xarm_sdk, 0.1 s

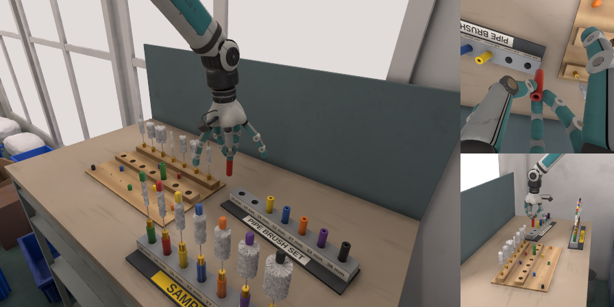R 672 75 169, 9 -5 -99, 51 86 0, 12, tips 0 -15 147, 90 -29 145, 8 11 147, -9 12 147, -89 -29 145. Base. Camera 288 -454 517, 52 71 -47, 81 -58 2
arm.set_servo_cartesian([671.5, 74.6, 169.1, 179.8, 5.9, 149.6])
arm.set_gripper_position(67)
arm.move_thumb(0.0, -14.7, 146.8)
arm.move_index(89.6, -29.1, 144.6)
arm.move_middle(7.8, 10.8, 146.7)
arm.move_ring(-8.8, 11.6, 146.7)
arm.move_little(-88.8, -29.0, 145.0)
base.move(0.0, 0.0, 0.0)

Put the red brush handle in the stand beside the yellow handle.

arm.set_servo_cartesian([691.7, 28.4, 157.9, 180.0, 6.1, 149.5])
arm.set_gripper_position(0)
arm.move_thumb(0.0, -4.2, 141.3)
arm.move_index(89.4, -29.0, 144.7)
arm.move_middle(2.7, 3.0, 141.8)
arm.move_ring(-4.3, 3.0, 141.7)
arm.move_little(-88.9, -29.1, 145.0)
